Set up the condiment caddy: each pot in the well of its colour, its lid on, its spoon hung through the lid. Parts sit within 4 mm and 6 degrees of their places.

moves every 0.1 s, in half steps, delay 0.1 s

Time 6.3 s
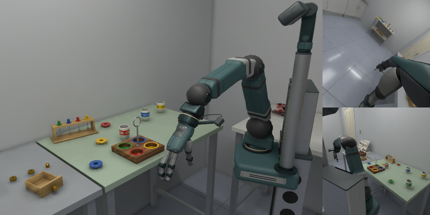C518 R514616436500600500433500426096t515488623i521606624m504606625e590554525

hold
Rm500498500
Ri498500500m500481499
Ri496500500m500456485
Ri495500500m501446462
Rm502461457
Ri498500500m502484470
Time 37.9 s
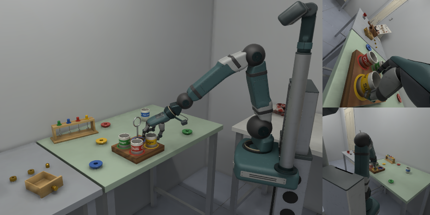C518 R488640550474595518406479474036t515511624i515579625m506545563e600546553

R502462499t500495500i500508500m500499505
R503458501t500498500i500505500m500498507
R504462505t500499500i500504500m500499509
R512478517496506501500
R523496530493514505500m500501504
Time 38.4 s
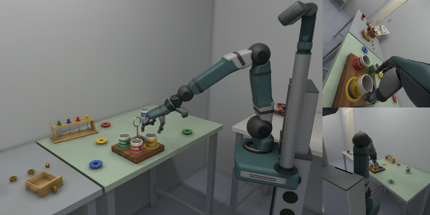C518 R489631550474595518406479474043t515506624i516587625m506543571e606545553

R528508549489520506500
R528512567487526507500
R524510579487530507500m500500501
R518510587487532507500
R508506593487532507500
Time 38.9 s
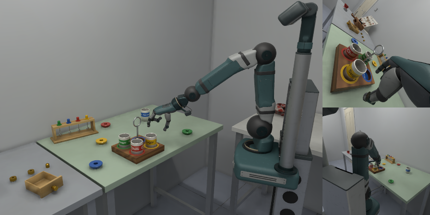C518 R495633566472595513404471499044t515506624i515587625m506543574e612544554

R501504597487532507500
R494502602487532507500
R489500606487532507500
R483498608489532504500
R478496610489530504500
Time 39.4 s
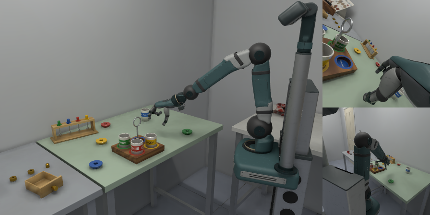C518 R494634591470595510410468531044t515506624i515587625m506543574e608545556

R474494611489528504500
R473492609489528504500
R471492608489526504500
R471492608489524504500
R468492607489524504500
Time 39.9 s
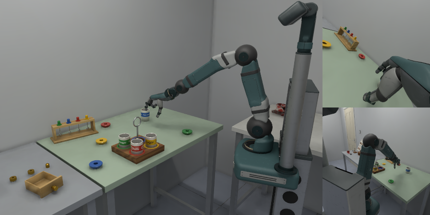C518 R485632622469595506424471558044t515506624i515587625m506543574e593548567

R467492605489522504500
R470494602490520501500
R472496595490518501500
R476500581492516503500
R483504565494512502500
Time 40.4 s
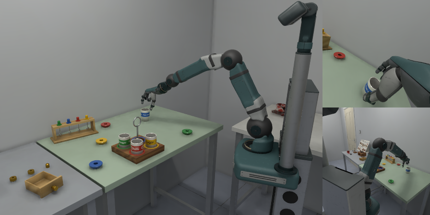C518 R478630645468595502436476573044t515506624i515587625m506543574e583554577

R490506544
R494508525
R498506511
R499502504501500502500
hold
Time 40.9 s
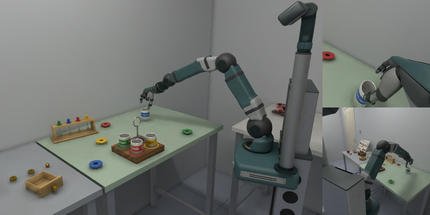C518 R475632653468595502439477576044t515506624i515587625m506543574e578559582

R501500502500500500500
hold
R500502500
R502512499
R504522499
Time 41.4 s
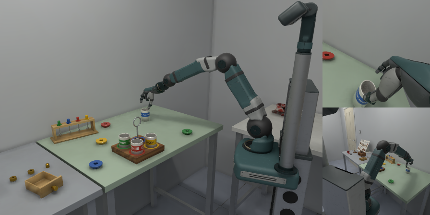C518 R475632653467595503439477576044t515506624i515587625m506543574e578559582

R502534499
R500540500
R500538500
R500530500t500504500i500495500
R500520500
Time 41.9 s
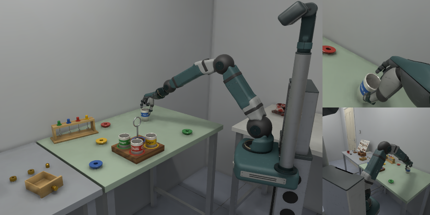C518 R475641653468595503439477576044t515506624i515587625m506543574e576561584

R500512500t500504500i500495500
Rt500504500i500495500
Rt500504500i500495500
Rt500504500i500495500
Rt500500499i500499500
Rt500504500i500495500m500500499
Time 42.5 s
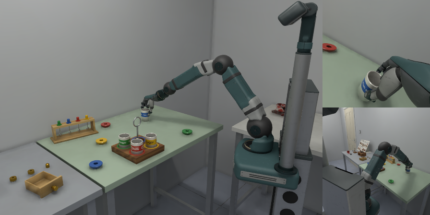C518 R475644653468595503439477576035t515511624i515579626m506543574e575561585

Rt500508500i500491499m500500497
Rt501510500i501490499
Rt501512499i501489499m500500497
R500498500m500500497
R501490497m500500497
R501480491i501489498m500500497
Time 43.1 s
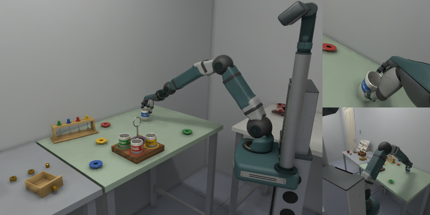C518 R475643653468595502439477576033t515513625i515578626m506544569e575561585

R499476466500496500500
R496478442500492500500m500500497
R496478417500488500500
R494480400500484500500m500500497
R493482392500482500500
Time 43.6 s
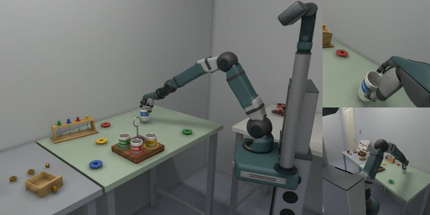C518 R475638639467594500434477571033t515513625i515577625m506544565e579557579

R495484389499482498500
R494484388499482498500m500501499
R492484388498482501500
R492484388498482501500
R492486388500480500500
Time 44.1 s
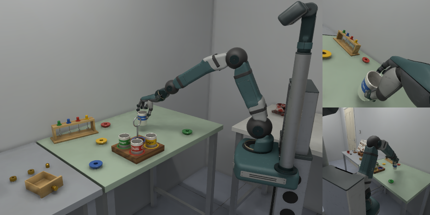C518 R474633609468594495423477559033t515513625i515577625m506544563e586551567

R493488386499478498500
R493490386499480498500
R493494390498480501500
R493498396498480501500
R494502411500482500500
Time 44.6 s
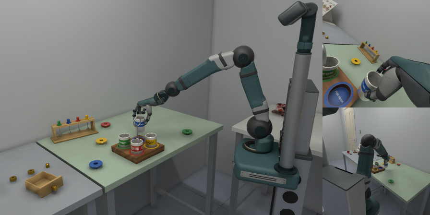C518 R473631580469595489413477544033t515513625i515577625m506545563e591548560

R495506427500486500500
R497512450498490501500
R497514469
R499508485
hold
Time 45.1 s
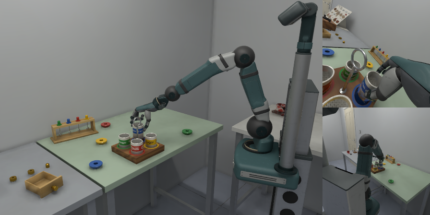C518 R472634566471595486409477535033t515513625i515577625m506545563e591548557

hold
hold
R500508500497502497500
R500518500496502495500
R500526500497502497500
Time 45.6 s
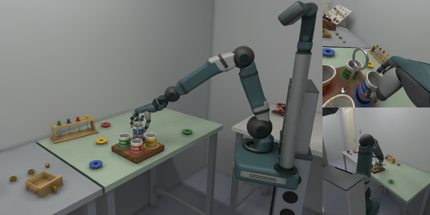C518 R472635566472595485409479537033t515513625i515577625m506545563e590548557

R500528500
R500522500
R503514501
R503506501
hold
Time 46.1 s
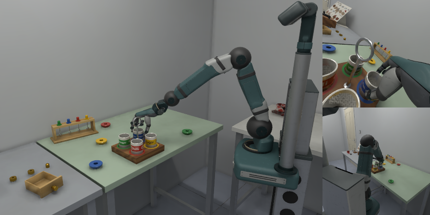C518 R472641566472595484409480537033t515513625i515577625m506545563e587549557

R500500500
hold
R500500500t500509499i500492499
Rt500503500i500497500
R500498500t500499500i500501500
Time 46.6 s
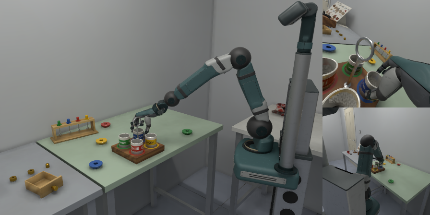C518 R472641566472595484409480537034t515512624i515577625m506545563e587549557

R500496500t500497500i500503500
R500490500t500495500i500505500
R500476500t500495500i500507500m500499505
R500464500t500498500m500500506
R500458500m500500506
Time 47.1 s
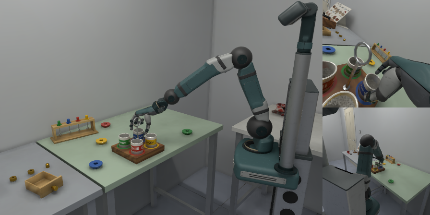C518 R472637566472595484409480537042t515507625i515584625m506544566e588549557

R496458501t500499500i500502500m500500506
R479468501t500499500m500499505
R460476500497502499500
R437484489495502498500
R421486475493500498500
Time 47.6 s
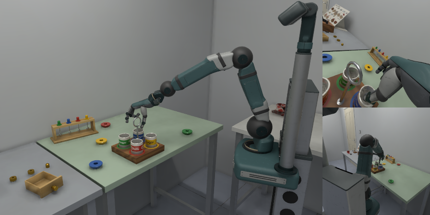C518 R466628565473595483409481538044t515506625i515587625m506543574e589549557

R419492457491498499500
R422498441490496497500
R431506427492494494500
R440512420492494494500
R450518414492494494500
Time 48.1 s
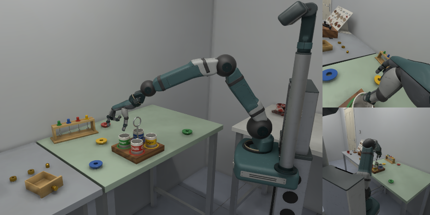C518 R445628550478594475407488536044t515506625i515587625m506543574e571557555

R457524409492494494500
R462532410492494494500
R464536411494494494500
R469542418494494494500
R472546427495496493500
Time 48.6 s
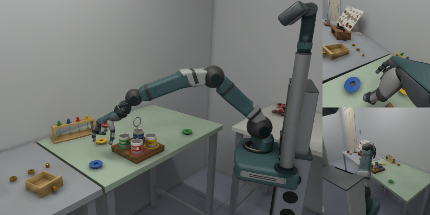C518 R434636526486593467405497531044t515506625i515587625m506543574e557568548

R478546444497496497500
R485542459497496499500
R491530474
R495520487
R498512494
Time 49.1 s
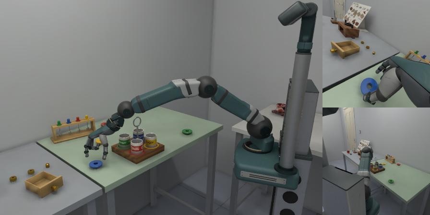C518 R430646515490593465404500528044t515506625i515587625m506543574e549578542

hold
hold
hold
R503508501
R503518501
R501526502
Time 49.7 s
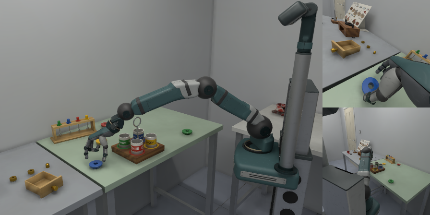C518 R430648514490593465404500528044t515506625i515587625m506543574e548579542

R500528500t500504500i500495500
R500522500
R500514500t500504500i500495500
Rt500503500i500495500
Rt500503500i500495500
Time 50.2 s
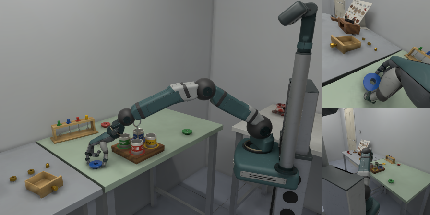C518 R430654514490593465404500528038t515509625i515582625m506543574e547580542

Rt500503500i500495500
Rt500501500i500498500
Rt501505500i501495500m500500499
Rt501508499i501493499m500500497
hold
Rt500509499i500491499m500500497
R501496502m500500497
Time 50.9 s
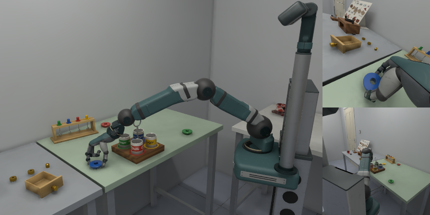C518 R430654514490593465404500528034t515512624i515579625m506543571e547581542

R501484502m500500497
R504466505i501491499m500500497
R511446524500502500500
R517432547500506500500m500500497
R524430568500510500500
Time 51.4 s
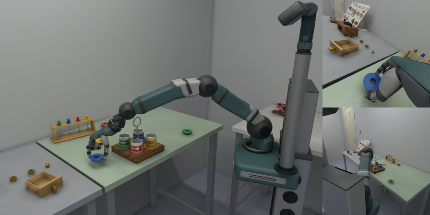C518 R431645518489593465405500530034t515512624i515578625m506543567e549577543

R531436580500512500500
R537446591500514500500m500501498
R540454596500514500500
R546462594500514500500
R552468594500516500500
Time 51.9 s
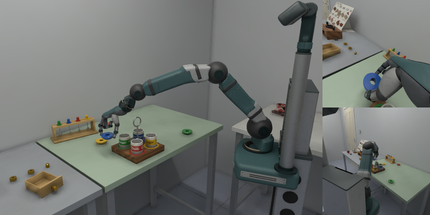C518 R440630541484593466409499541034t515512624i515578625m506544563e561564551

R563476592500516500500
R571484585501514497500
R579494574501512497500
R583504560500512500500
R577514538500508500500
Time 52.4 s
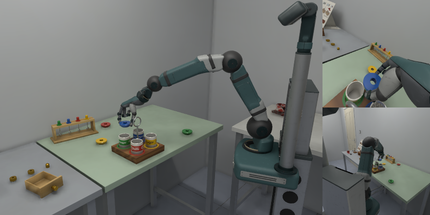C518 R459626562480593469415499553034t515512624i515578625m506544563e578553557

R564520520501504497500
R541520507
R523516500
R510510499500500500500
hold
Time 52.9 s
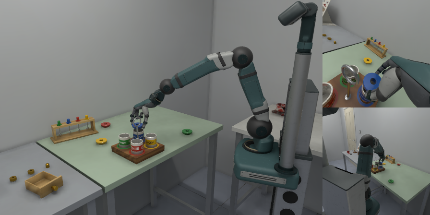C518 R472631566479593470417499556034t515512624i515578625m506544563e589549557

hold
R499508498
R499514498499500503500
R500518500
R500518500
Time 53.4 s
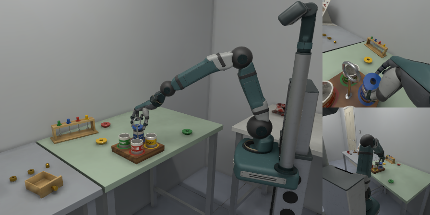C518 R471633566478593469417498556034t515512624i515578625m506544563e588549557

R500514500
R500508500
hold
hold
hold
Rt500504500i501496500
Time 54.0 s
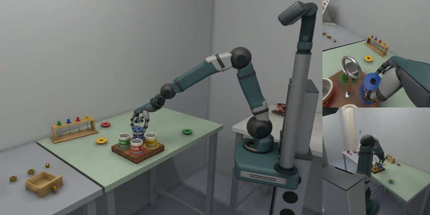C518 R472636566478593469417498556034t515512624i515578625m506544563e587549558

R500498500t499500500i500499500
R500496500t500498500i500502500
R500492500t501496500i500504500
R503482501t501495500i500507500m500499503
R506476504500500500500t500507500i500494500m500499511
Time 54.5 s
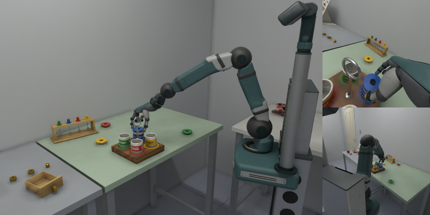C518 R472634566478593469417499556039t515509624i515582625m506544563e588549557

R514482510504498505500t500513500i500488500
R524494515510496509500t500513500
R537502521513494512500t500511500i500494500
R548506528515494512500t500508500i500494500
R561510535521492512500t500499500
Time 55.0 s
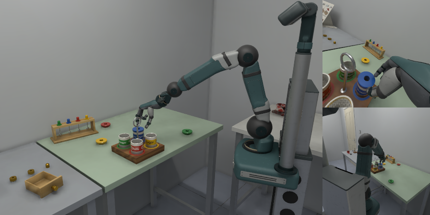C518 R478632570472593476416488553019t515523624i515571626m506543574e595547557

R572516542527492510500t501504499i501491498m500500498
R581518550529492504500t500501500i500498500m500501500
R584520551531490497500t500506499i500496499m500500499
R584520551533490490500t499500500i500501500m500500501
R581518550531490485500t500501500i500502500m500500501
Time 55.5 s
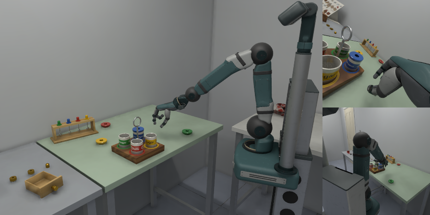C518 R498636582469595498413472540011t515527624i515564625m506543573e609544555

R576518547527490480500
R572516547525490474500
R565516545520490472500
R560516542517490471500
R551516537513490472500
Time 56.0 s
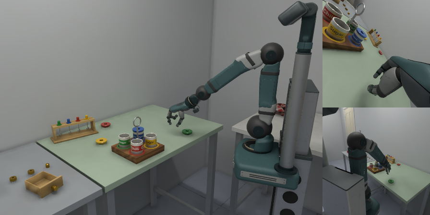C518 R519641595488598518405484526013t515527624i516566625m506544574e619544552

R545516531508492476500
R535516526506494481500
R526514520504498486500
R520516514
R515516512499504498500
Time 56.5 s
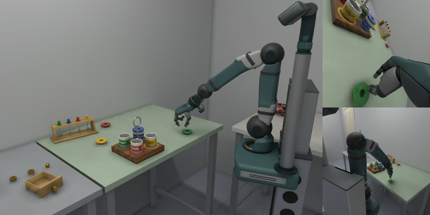C518 R529645601504597524402499520013t515527624i516566625m506544574e620544551

hold
R503502503
hold
hold
R500510500
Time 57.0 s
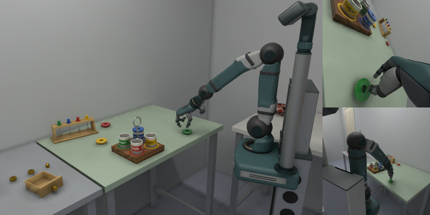C518 R530647603505597524402500521013t515527624i516566625m506544574e619544552

R502520499
R502528499
R500528500t500504500i500497500
R498520501
R500514500t500504500i500497500
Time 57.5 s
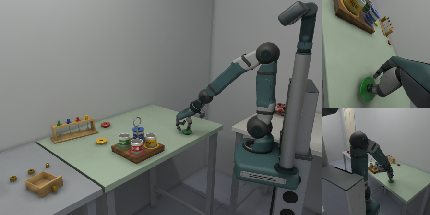C518 R531653602505597524402500521010t515529624i516565625m506544574e616544554

Rt500503500i500497500
Rt500503500i500497500
Rt500501500i500499500
Rt500504499i500496499m500500498
Rm500500497
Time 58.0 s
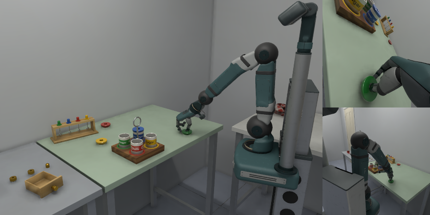C518 R531654602505597524402500521007t515532624i516563625m506544574e614544554

Rt500505499i500495499m500500497
Ri501495499m500500497
Rm500500497
R500498500m500500497
R498484501
R492470496500498500500m500500498
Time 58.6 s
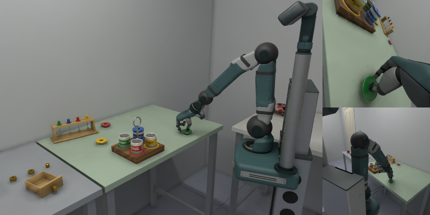C518 R531654602505597524402500521006t515532624i516562625m507544569e615544554

R471456485500492500500
R446448473500486500500
R425446463500482500500
R414450456500480500500
R409456452500480500500
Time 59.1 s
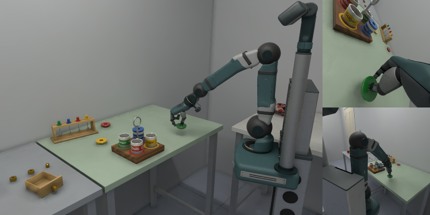C518 R520642597503597524401500512006t515532624i516562625m507544567e616544554

R405460449500480500500
R407464446500480500500
R406466444500482500500
R406470444499484503500
R405472442499484503500
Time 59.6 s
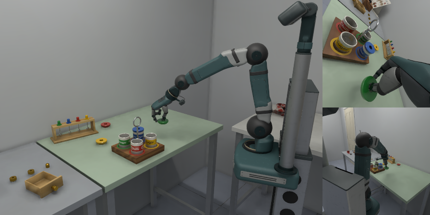C518 R495631585499597524400501494006t515532624i516562625m507544567e603545557

R408476437500484500500
R411480434500484500500
R414486431499484503500
R414490426499484503500
R422498424499486503500
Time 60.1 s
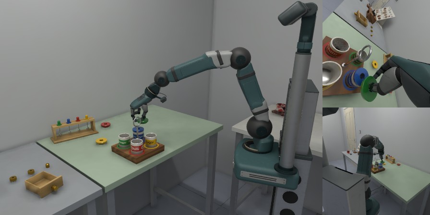C518 R470625568496597524402501479006t515532624i516562625m507544567e585550557

R430508423499486503500
R448516431501488502500
R465524444500490500500
R482524462500494500500
R492520477
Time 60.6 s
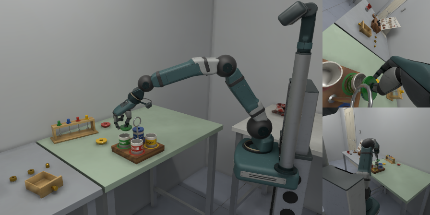C518 R453628550493597523405501467006t515532624i516562625m507544567e570558553

R499510490499498503500
hold
hold
hold
R500506500501500497500
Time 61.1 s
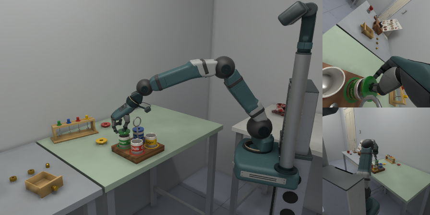C518 R452631547491597523406500466006t515532624i516562625m507544567e569559552

R500512500501498496500
R500518500
R500518500
R500512500
R500506500500500500500
